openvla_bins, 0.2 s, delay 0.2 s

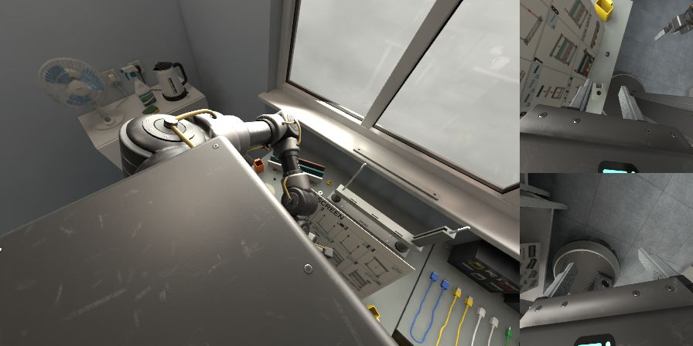R 240 852 581, 0 55 83, -17 82 -55, 110. L 168 314 598, 37 75 54, -66 63 -42, 48. Base. Head 55 57. Camera 1608, 0 -55 -83

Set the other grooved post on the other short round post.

128 128 128 128 128 128 255 128 128 128 128 128 128 111 128 128 139 128 128
